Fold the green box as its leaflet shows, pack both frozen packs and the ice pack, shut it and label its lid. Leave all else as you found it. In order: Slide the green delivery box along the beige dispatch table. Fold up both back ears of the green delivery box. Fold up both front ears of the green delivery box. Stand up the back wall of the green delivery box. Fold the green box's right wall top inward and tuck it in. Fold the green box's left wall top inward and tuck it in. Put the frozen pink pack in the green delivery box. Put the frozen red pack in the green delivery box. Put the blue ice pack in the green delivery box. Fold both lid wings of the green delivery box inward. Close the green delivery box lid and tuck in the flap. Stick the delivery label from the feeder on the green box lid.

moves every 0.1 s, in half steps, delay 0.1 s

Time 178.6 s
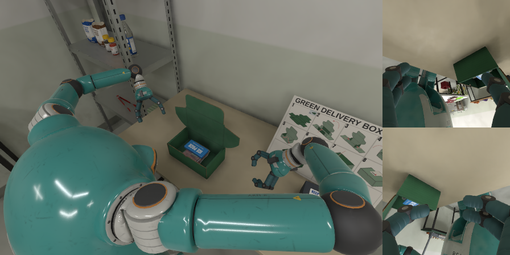C544 R544665354438576519497522402046t500468629i512531631m488531631e554587279 L437665444529576442596478518107t500563646i512438647m488438647e355617439

R513470623491540550500 L621480529449460502500t500494499i500510499m500512500
R506488627491540552500 L624476538451460502500t500496500i500511500m500512500
R501500627491540550500 L626476539451460500500t500496500i500512497m500512495
R501504597493530538500 L597482531462468500500t500494500i500512492m500512490
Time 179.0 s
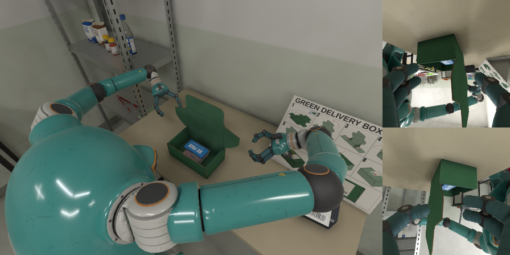C544 R546659381422551535463507407046t500468629i512531631m488531631e555597299 L464659450547551428586493551084t500554646i512451647m488453646e377624441

R499504546498516518500 L546494514483484501500t500492499i500513486m500513485
L509498503t500491496i500510487m500505493
Lt500491493i500504494m500503494
Lt500491489i500502497m500502497
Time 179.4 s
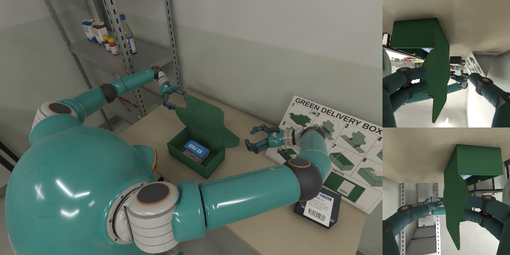C544 R546659390420542542453500412046t500468629i512531631m488531631e553605309 L473657453555542428580500560059t500544643i512468632m488467634e390626441

R502502501 Lt500490488i500499500m500500499
Lt500492497i500503498m500502500
L499500502t500503503i500501499m500501499
Lt500501499m500501499
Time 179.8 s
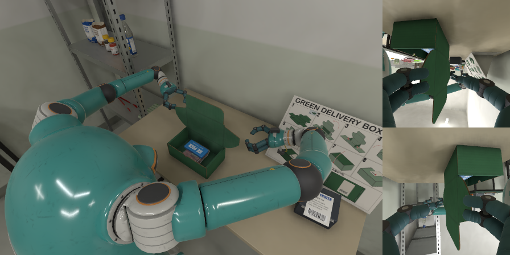C544 R546659390420542543453500412046t500468629i512531631m488531631e553605309 L473658453555543428580500560046t500533634i512469631m488469632e390626441

L501500503t500498497i500502499m500501499
Lt500491495i500506498m500506498
L500500500t500499498i500500501m500500499
R497500501 L501500496t500501498i500498501m500498500
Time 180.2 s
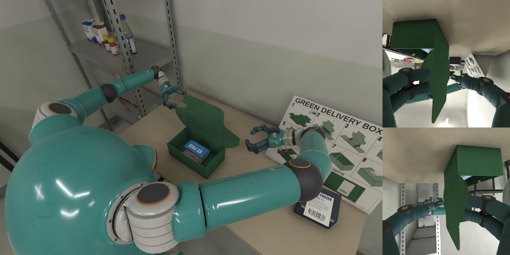C544 R546659390420542543453500412046t500468629i512531631m488531631e553605309 L473658453555543428580500560040t500530631i512473629m488472630e391626441

R486500510500498500500 L510500489
R475500519 L520500479i500498500m500498501
R473500518 L520500479
R479500512 L514500484
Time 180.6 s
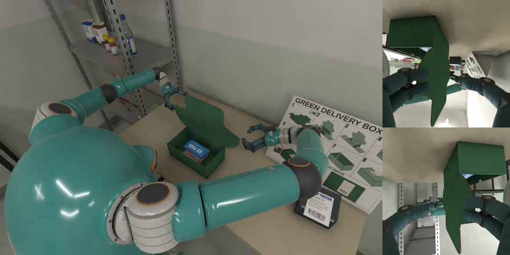C544 R542659393420542542454500411046t500468629i512531631m488531631e552605310 L476658450555543428580500560046t500532630i512470631m488469630e390626441

R478500501 L505500480
R475500492 L496500473
R472500484500502500500 L489500471498496499500
R469500479500504500500e508478463 L484500467498494499500
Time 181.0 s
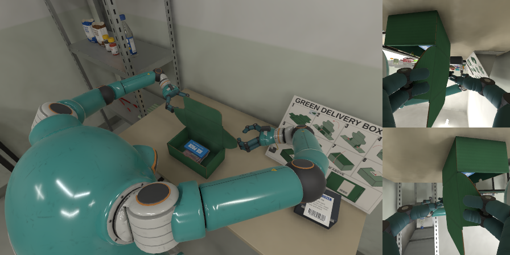C544 R538659392420542542454500411047t500468629i512531631m488531631e553604307 L477658445555543428580500560046t500532630i512469631m488469631e388628440

R463498477499510502500 L482500460500492500500
R459498478500514500500 L486498455500488500500
R451500481500516500500m500498500 L490500450500484500500m500502500
R452500486500518500500 L494500449500482500500
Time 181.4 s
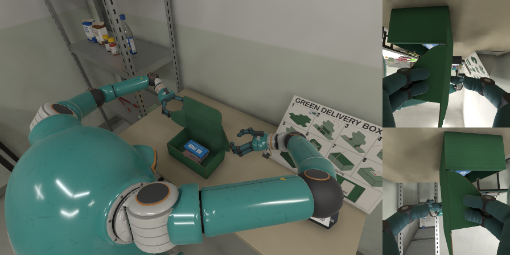C544 R530659387423542548448501415047t500468629i512531631m488532631e555600297 L473658437560542432575500566046t500532630i512469631m488468631e375630439

R453498495499518502500 L503498453500480500500
R457496502499518502500m500499500 L512496458500482500500m500501500
R463498515498512499500 L522496467500490500500
R470500526 L529500476500496500500
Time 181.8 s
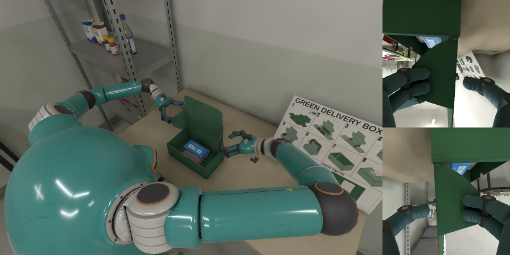C544 R520658387429542557437500422046t500468629i512531631m488530630e556597289 L474657428568543440566500575045t500532630i512469631m488470630e364631437

R479500531500500500500 L533500484
R484502528m500501501 L531502489
R492500516 L518500496m500499501
hold
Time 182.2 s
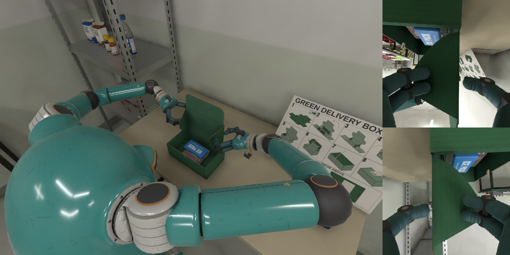C544 R516659393430542557437500422046t500468629i512531631m488530630e555598293 L481657424568542441565500576045t500532630i512469631m488470630e368632437

Rm500502501
hold
R497500501t500506500i500496500m500496500 L501502496t500497500i500504500m500504500
R490500503t500507500i500495500m500495500 L506502489i500505500m500505500
R483500507i500495500m500495500 L510500482t500494500i500505500m500505500
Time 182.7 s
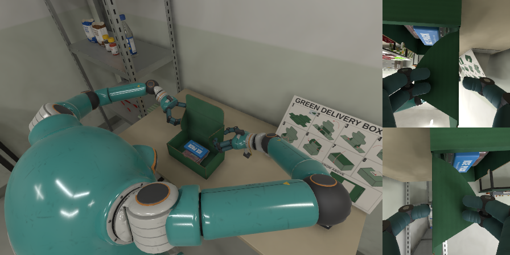C544 R516658393430542557437500422042t500471629i512529631m488529630e555598293 L481657424569542441565500576043t500531630i512471631m488471630e369632437

R482500511t500499500i500495500m500495500 L513500486t500495500i500505500m500505500
R485500512i500495500m500498500 L514500490t500496500i500505500m500504501
R490500511i500495500m500501500 L513500492t500502500i500505500m500499501
R492500512i500495500 L513500494i500505500
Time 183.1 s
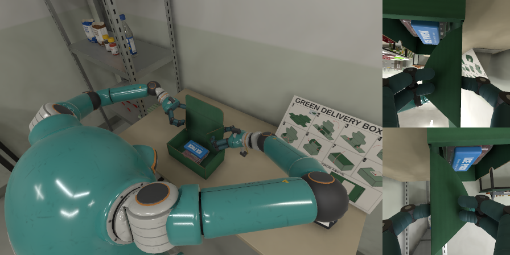C544 R512658395430542557437500422036t500471629i512523631m488525630e555598295 L483657421569542441565500576032t500526630i512477630m488476630e370632437

R492500512i500495500 L513500494i500505500
R491500514i500495500 L515500494i500505500m500499500
R493500515i500495500 L514500496i500505500
R495500513t500505499i500498499m500498500 L513500498i500505500
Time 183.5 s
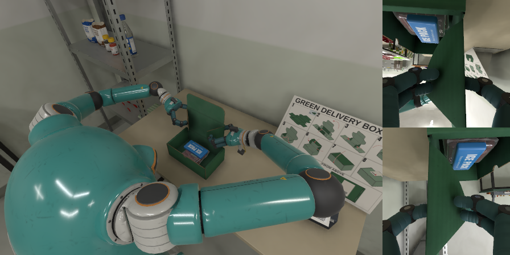C544 R511658397430542557437500422035t500471629i512518630m488527630e555598297 L486657420568542441566500576034t500529630i512483630m488474631e373633438

R496500511m500497499 L513500498t500494498i500501499m500503499
R496500511t500506499i500499499m500497499 L513500498
R496500511i500498499m500497499 L513500500t500494499i500500499m500503500
R498500512t500504499i500497499 L511500499i500501500m500502500
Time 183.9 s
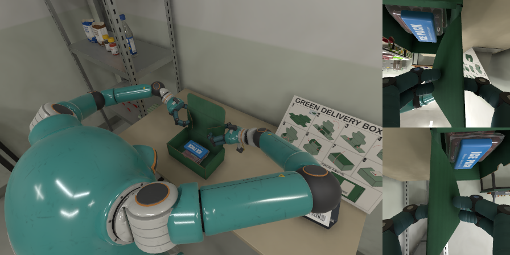C544 R510658400430542557437500423028t500475629i512516629m488524630e555599300 L489657420569542441565500576027t500525628i512484629m488476630e375633438

R499500510t500503499i500496499m500497499 L510500501i500502500
R501500509t500503499i500495499m500497499 L509500503t500498499i500503500m500502499
R501500509t500504500m500496500 L508500503t500497499i500503500m500502499
R500500506t500504499i500495499m500496500 L506500502i500503500m500502500
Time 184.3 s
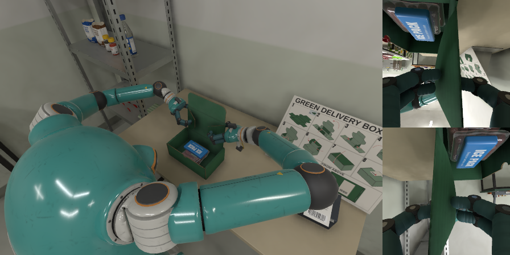C544 R510658402430542557437500423022t500478628i512513629m488521629e554599301 L491657420569542441565500576023t500522628i512486629m488478630e377633438

Rt500505499i500495499m500496500 Lt500497500i500503500m500503500
Rt500505499i500494499m500496499 Lt500497500i500504499m500503500
Rt500505499 Lt500497500i500505499m500503500
Rt500505499i500494498m500497499 Lt500496499i500505498m500503499
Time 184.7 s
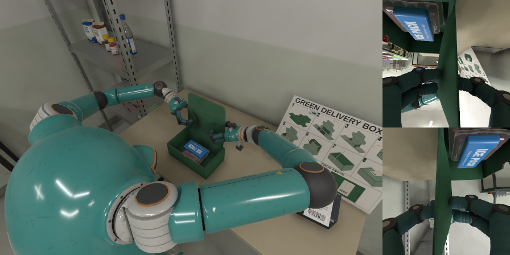C544 R510658403430542557437500423014t500483628i512510629m488517628e554599302 L491657420569542441565500576017t500518628i512487630m488481629e378633438

Rm500497500 Lt500496499i500506498m500504499
Rt500504499i500495498m500497500 Lt500496499i500506498m500504499
Rt500504499i500495498m500497500 Lt500496499i500506498m500504499
Rt500504499i500494498m500497500 Lt500496498i500506498m500504499
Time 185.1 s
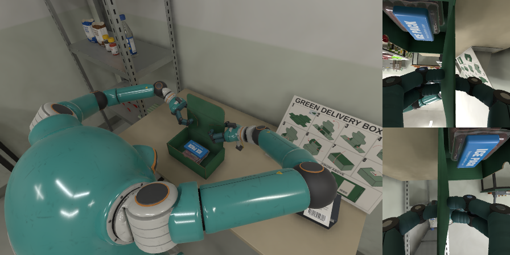C544 R510658402430542557437500423009t500485627i512508629m488513628e554599302 L491657420569542441565500576009t500515627i512491629m488485628e378633438

Rt500505499i500493498m500497500 L498500499t500496499
Rt500506497i500491496m500497499 Lt500496499i500506498m500503500
Rt500508497i500490495m500496499 L500500500t500495499i500507498
Rt500508495i500489493m500496498 Lt500495498m500502500
Rt500504498i500494497m500499499 Lt500498499i500504499m500501500
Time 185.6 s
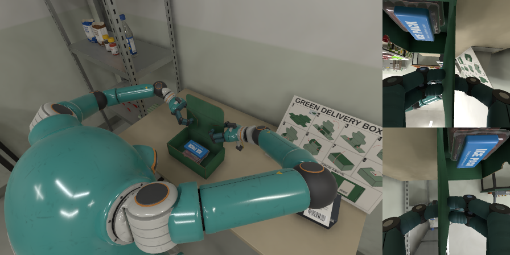C544 R510658402430542557437500423005t500487628i512508630m488509628e554599302 L491657420569542441565500576005t500513628i512491630m488489628e378633438

R500502500t500499500i500499500m500501500 L500500500t500500499i500500499m500499500
R501502498t500498500i500501500m500503500 L498500499t500502500i500498500m500497500
R503502497t500497500i500503500m500504501 L496502501t500503500i500497500m500496500
R508500490t500496500i500504500m500505501 L490500505t500504500i500496500m500495500
R514500484t500492500i500512500m500509501 L482500511t500508501i500489499m500491500
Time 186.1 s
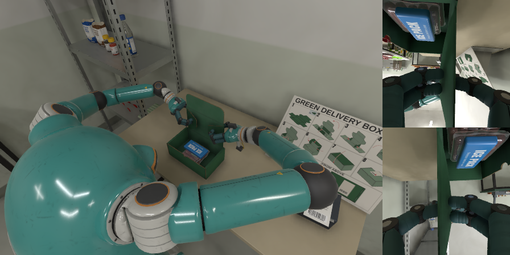C544 R510659402430542557437500423012t500483628i512511630m488512628e554599302 L490657420569542441565500576012t500516628i512488631m488487628e377633438

R523498476t500483501i500522499m500518501e503490480 L471500518t500517501i500479499m500482502
R532500467t500482501i500519500m500520502 L459500526t500520501i500482500m500480503
R546500457t500491500i500510500m500518501 L449500538t500512501i500490500m500482502
R560502447t500499500m500509501 L438500551t500502501m500492501
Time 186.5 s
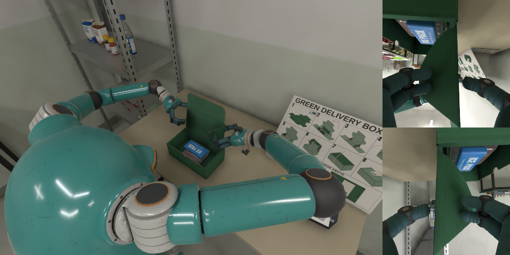C544 R516659396430542557437500423048t500466630i512530630m488531630e555598297 L483657425569543441565500576048t500534630i512470630m488468631e372632438

R572500442m500499500 L431500561t500497500m500502499
R579500440m500495500 L428500569t500496499m500506499
R564500454m500495500 L445500555
R530500479 L474500527t500499500m500503500
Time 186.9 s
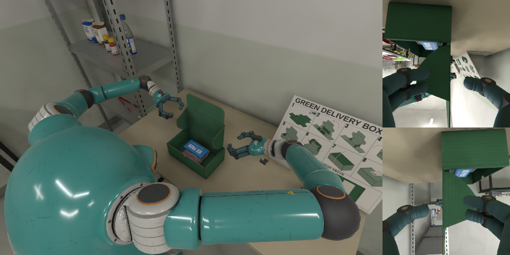C544 R532659383430542558436500423048t500468629i512531630m488533631e556597287 L468657438569543441565500576048t500533629i512469630m488467630e363630437

hold
Rm500499500
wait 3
L501500498
hold
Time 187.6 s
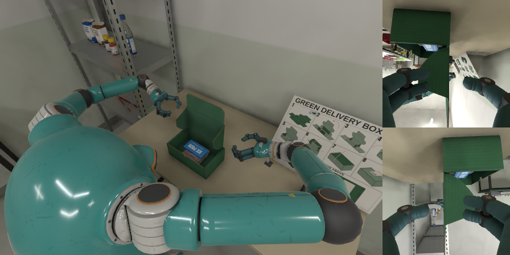C544 R534659382430542557437500423047t500468629i512531630m488531631e556598285 L467657440569542441565500576046t500532630i512469630m488469630e362629437

hold
hold
R524514534492512491500e501490528 L508458509516500514500
R546530569482524483500 L516414516533500528500
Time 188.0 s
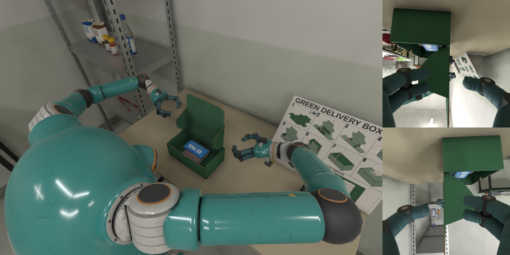C544 R534659383431543558436500423047t500468629i512531630m488531631e556598285 L467657440568544441565500576046t500532630i512469630m488469630e362629437

R552534583479528480500 L522394516540498532500
R544540582479528482500 L525404513540498532500
R519544582484522486500 L535410503542496531500
R489548583489516490500 L546418490543494527500
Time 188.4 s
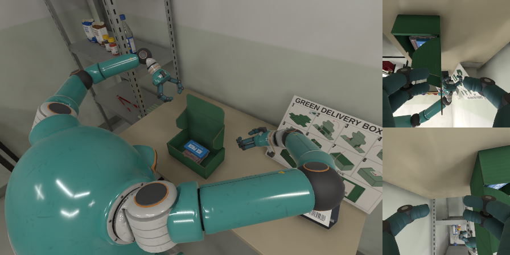C544 R545668400449560562422499437047t500468629i512531630m488531631e555596299 L472636443554574460565493575046t500532630i512469630m488469630e368609444

R460552575494510494500 L556428479544494526500
R441550569 L564434473545492524500
R434550564 L571440465545492522500
R430548563 L578450457546490520500
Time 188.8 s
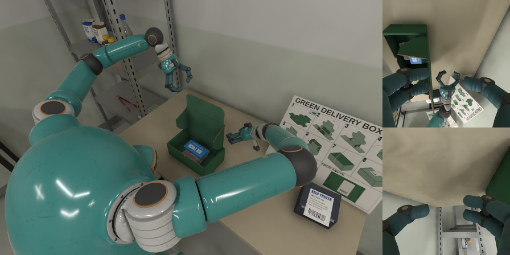C544 R535679416455564562419499441047t500468629i512531630m488531631e551601315 L484621439540591490564480574046t500532630i512469630m488469630e386592446

R426544562 L584470444541490516500
R425540559 L590488433535490510500
R431534546 L591500430531492508500
R439526530 L585506432527492507500
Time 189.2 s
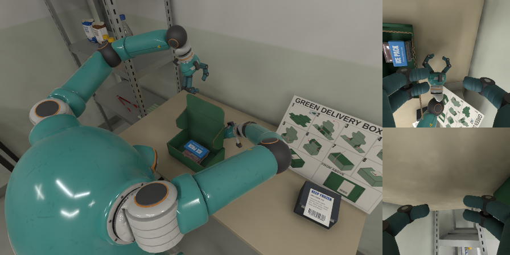C544 R519688429455564562419500441047t500468629i512531630m488531631e544609329 L502616428530593520561465571046t500532630i512469630m488469630e412581439

R466514514 L553504457518496504500
L518502485
L500500500501500498500
L497502501
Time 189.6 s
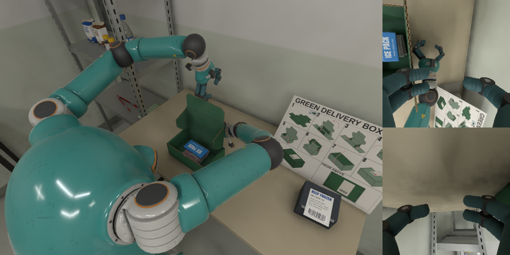C544 R513691432455564562419500442047t500468629i512531630m488531631e541611333 L511616420526591531561459568046t500532630i512469630m488469630e428577430

R500500500
L500502500
R497500497 L497512501
R493500496 L493522502
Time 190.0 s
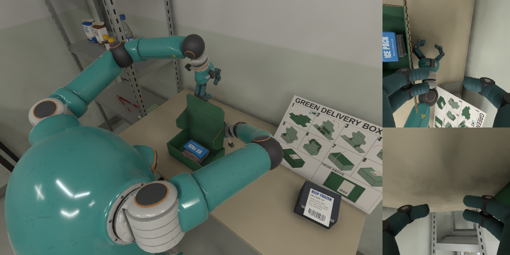C544 R513691432455564562419500442047t500468629i512531630m488531631e541611333 L511617420527591531560459568046t500532630i512469630m488469630e428578431

R493502496 L495526503
R493502496 L499520502
R495500496 L500514500
Li500499501
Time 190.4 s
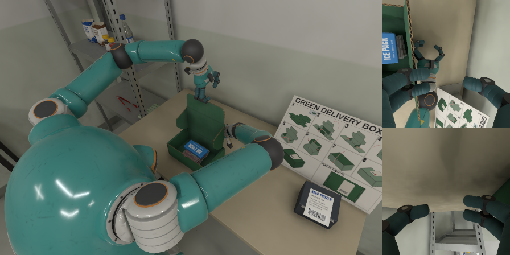C544 R511691431455564562419500442047t500468629i512531630m488531631e541611333 L510620421527591531560459568044t500532630i512471629m488471629e427580432

Li500498502m500498502
Li500497502m500497502
Li500496503m500496503
Li500495503m500495503
hold
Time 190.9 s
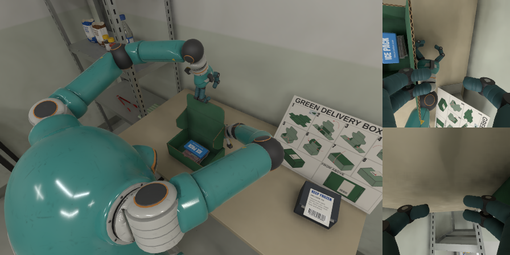C544 R511691431455564562419500442047t500468629i512531630m488531631e541611333 L510620421527592530560460569044t500532630i512471630m488471630e427580432

Li500495502m500495502
Li500495502m500495502
R501498503 Li500494502m500494502
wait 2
R502500501 L489510488i500495502m500495502
L477508473i500495502
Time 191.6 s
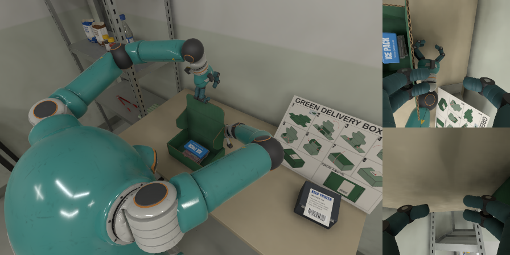C544 R511691431455564562419500442047t500468629i512531630m488531631e541610333 L510620420526592530561460569046t500532630i512470630m488469630e427580432

L468510464505500497500m500495502
L464512458508500494500
L464514458512500489500
L467514461513500487500m500497502
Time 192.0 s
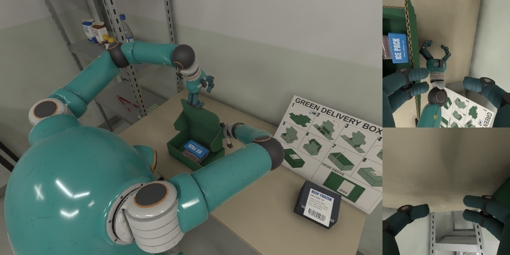C544 R511691431455564562419500442047t500468629i512531630m488531631e541610333 L503620412529590533560456567047t500532630i512468631m488468631e424579433

L468518464515498486500
L470522464518498485500
L476528471518500485500i500498501m500498501
L484532480517500487500
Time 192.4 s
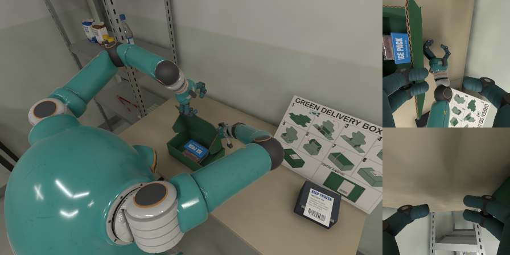C544 R511690431455564562419500442047t500468629i512531630m488531631e541610333 L496622404538582542554443562047t500532630i512468631m488468631e422578434

L491540489511500491500i500498502
L497544495508500494500m500498502
L499544497i500499501m500499501
L499544497
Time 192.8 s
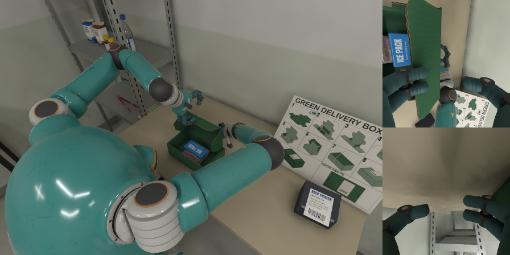C544 R511691431455564562419500442047t500468629i512531630m488531631e541610333 L494629402542577548551436558048t500532630i512467632m488467632e424581434

L500548500i500501500m500501500
L503550503
L504550506
L506544506i500501500m500501500
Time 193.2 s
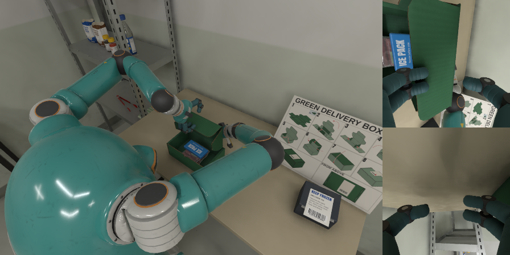C544 R511690431455564562419500442047t500468629i512531630m488531631e541610333 L494638402542577548551436557047t500532630i512468632m488468632e425587434

L503528505
L501512503i500501500
hold
Lm500500499
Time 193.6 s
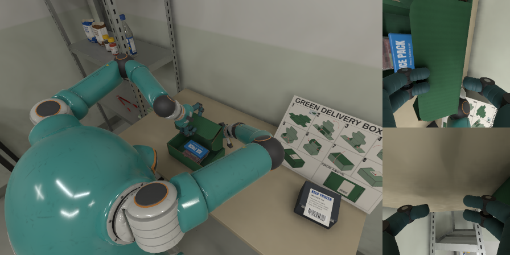C544 R512690431455564562419500442047t500468629i512531630m488531631e541610333 L494643402543577548551436557046t500532630i512469631m488469631e425591435

L501502503499500502500t500503503i500495505m500494505
L503498503490498509500t500506507i500493507m500493507
L504494506480498516500i500491508m500492508
L508494509474500521500i500491507m500492507e488488504
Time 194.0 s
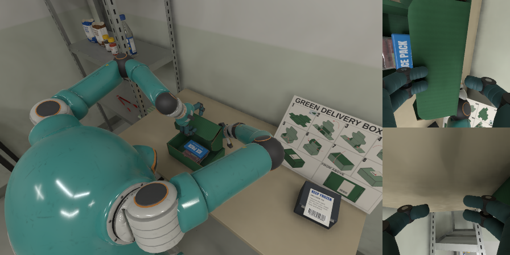C544 R511690431455564562419500442047t500468629i512531630m488531631e541610333 L495642403538581545553441561055t500537635i512465636m488465636e425591435

L510496514473500525500m500493505
L512498515473500525500m500496503
L513502513471500524500
L511506512473500525500t500501501i500501500m500501500
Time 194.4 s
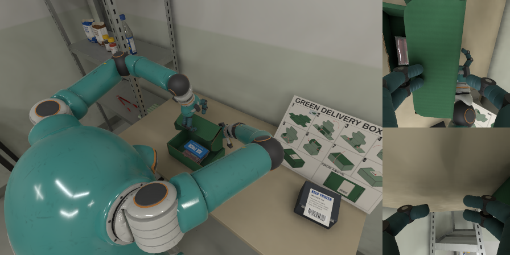C544 R511691431455564562419500442047t500468629i512531630m488531631e541610333 L496642405522594526562465571064t500538637i512457642m488457642e424589435

L508510509473500523500i500504497m500502499
L503514503473500523500t500501500i500505497m500503498
L500516500473500523500m500503499
L496518494473500523500m500503499
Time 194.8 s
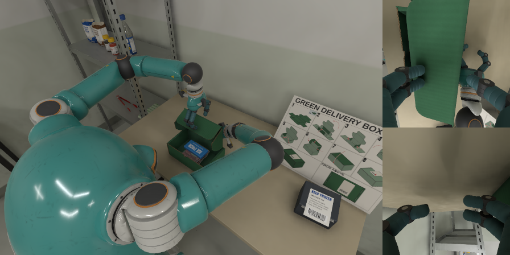C544 R511691431455564562419500442047t500468629i512531630m488531631e541610333 L497644406505600506566493575062t500539638i512461639m488459640e426592434

L491522490476500519500m500503499
L485524482
L481524476502500501500m500502499
L477522475514500490500m500502499
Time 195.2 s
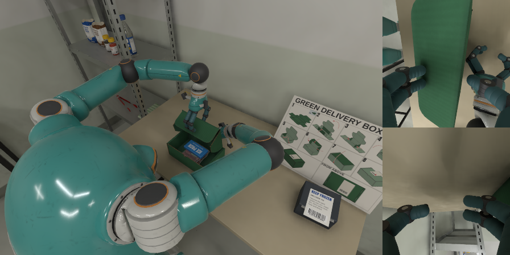C544 R511691431455564562419500442047t500468629i512531630m488531631e541610333 L494648402494600493566509575060t500540637i512462639m488462639e428596433

L477522475521500482500
L479526476524500481500
L479530476522500480500t500499500
L482534479521500482500
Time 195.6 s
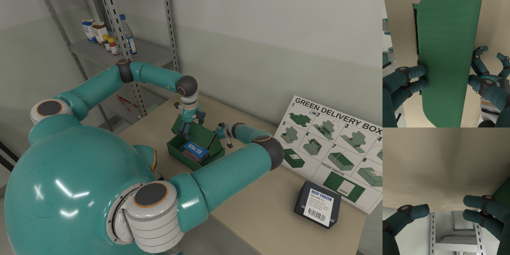C544 R511691431455564562419500442047t500468629i512531630m488531631e541610333 L489653397508599509565488575060t500540637i512462639m488463638e424597435

L485536482518500485500m500500501
L488538485515500488500
L492540491512500489500m500500501
L496538494511500491500t500498501
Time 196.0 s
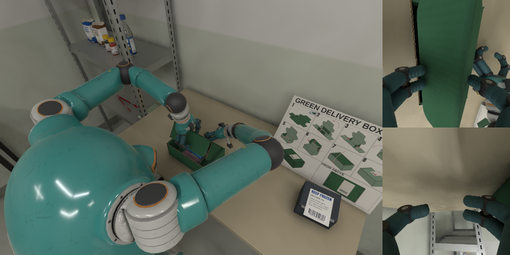C544 R511691431455564562419500442047t500468629i512531630m488531631e541610333 L487660394517597519564475573061t500540637i512462639m488462639e424599435

L497534497509500492500
L498526499
L500520500
L500518500497500503500t500497500
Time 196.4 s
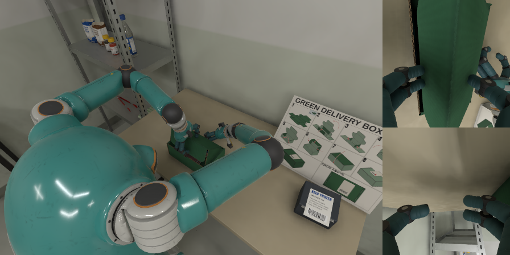C544 R511690431455564562419500442047t500468629i512531630m488531631e541610333 L486666393521595524562468571063t500540638i512460639m488460639e424603435

L500518500496500505500i500503499m500503499
L498518499496500505500
L498516499494500504500m500504499
L500512500
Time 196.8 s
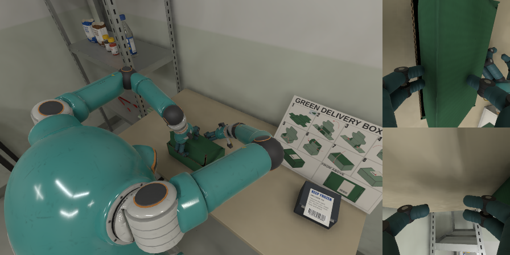C544 R511691431455564562419500442047t500468629i512531630m488531631e541610333 L486668392519596522563471572060t500539637i512461638m488461639e424605435

hold
Li500503499
Li500504500m500504499
L501504503497500503500
L496506499485500514500
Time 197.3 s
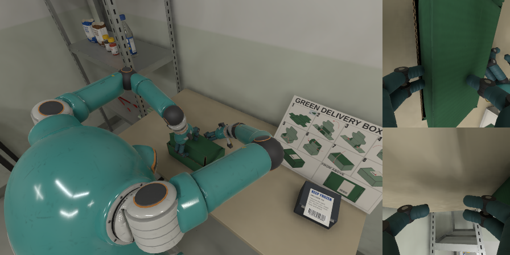C544 R511691431455564562419500442047t500468629i512531630m488531631e541610333 L486669392519596520563472572060t500539637i512461638m488461639e424606435

L492506493473500525500
L491508490469500528500m500503500
L489510488472500526500i500501500m500500501
L491510489475500523500i500498500m500498501
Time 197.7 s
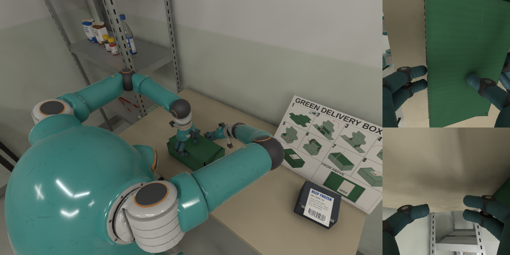C544 R512691431455564562419500442047t500468629i512531630m488531631e541610333 L484670390503600503566495575058t500540638i512464639m488464638e423607435

L492512491476500519500
L494514494482500515500
L495514496488500511500
L499512497494500506500
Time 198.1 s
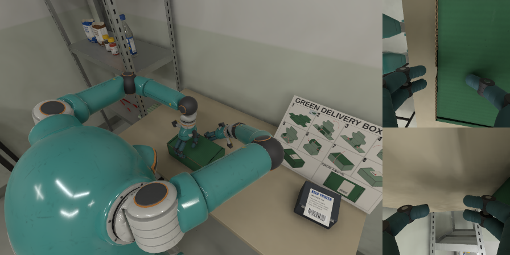C544 R511691431455564562419500442047t500468629i512531630m488531631e541610333 L482672388490599489566515574058t500538638i512463638m488463639e424610434

L499512497
Lt500501501
L499504497t500502501
R501500503 L499476504500500500500
R509496499 L502444511501502498500t500502501
